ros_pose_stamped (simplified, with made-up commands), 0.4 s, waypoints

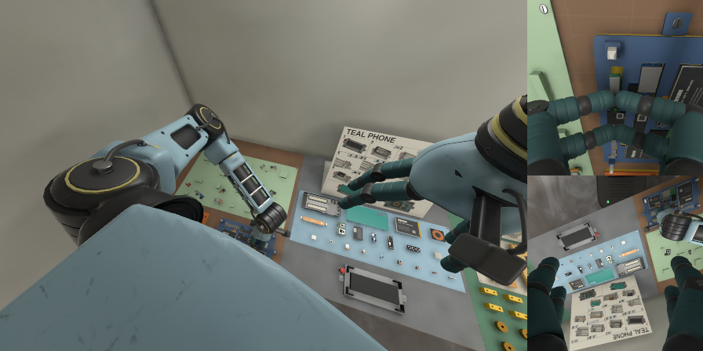R 280 -55 488, 0 0 -100, 0 100 0, 112, tips 19 -66 131, 19 66 131, -19 66 131, -19 -66 131. L 245 166 16, -6 18 -98, -93 -35 -1, 0, tips 19 7 109, 19 -8 109, -19 -6 108, -19 6 108. Base. Camera 109 42 717, 43 33 -84, 60 -80 0
right_pose: {position: {x: 0.2797, y: -0.0554, z: 0.4879}, orientation: {x: 0.000, y: -1.000, z: 0.000, w: 0.001}}
right_gripper: {position: 0.1117}
right_thumb: {thumb_x: 0.0186, thumb_y: -0.0658, thumb_z: 0.1312}
right_index: {index_x: 0.0186, index_y: 0.0657, index_z: 0.1312}
right_middle: {middle_x: -0.0186, middle_y: 0.0657, middle_z: 0.1312}
right_ring: {ring_x: -0.0186, ring_y: -0.0657, ring_z: 0.1312}
left_pose: {position: {x: 0.2455, y: 0.1661, z: 0.0164}, orientation: {x: -0.820, y: 0.565, z: 0.076, w: 0.058}}
left_gripper: {position: 0.0000}
left_thumb: {thumb_x: 0.0186, thumb_y: 0.0070, thumb_z: 0.1088}
left_index: {index_x: 0.0186, index_y: -0.0081, index_z: 0.1090}
left_middle: {middle_x: -0.0186, middle_y: -0.0060, middle_z: 0.1076}
left_ring: {ring_x: -0.0186, ring_y: 0.0056, ring_z: 0.1076}
base: {forward: 0.0000, left: 0.0000, turn_left: 0.000}

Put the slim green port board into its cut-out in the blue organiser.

right_pose: {position: {x: 0.2798, y: -0.0553, z: 0.4879}, orientation: {x: 0.000, y: -1.000, z: 0.000, w: 0.001}}
left_pose: {position: {x: 0.2443, y: 0.1659, z: 0.0150}, orientation: {x: -0.815, y: 0.572, z: 0.076, w: 0.058}}
left_thumb: {thumb_x: 0.0186, thumb_y: 0.0029, thumb_z: 0.1056}
left_index: {index_x: 0.0186, index_y: -0.0009, index_z: 0.1031}
left_middle: {middle_x: -0.0186, middle_y: -0.0013, middle_z: 0.1046}
left_ring: {ring_x: -0.0186, ring_y: 0.0011, ring_z: 0.1036}
base: {forward: 0.0002, left: 0.0001, turn_left: 0.000}
